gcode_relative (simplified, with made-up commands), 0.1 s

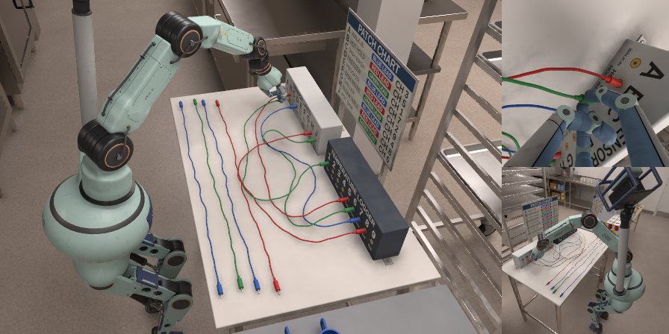R 581 301 64, 44 1 -90, 90 1 44, 17, tips 0 28 101, 11 1 143, -11 1 143. Base. Camera 131 -1050 1037, 18 71 -68, 97 -24 0

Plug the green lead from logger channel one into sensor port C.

G91 G1 X4.1 Y-0.4 Z-1.9 A0.0 B0.0 C0.2 S2.7
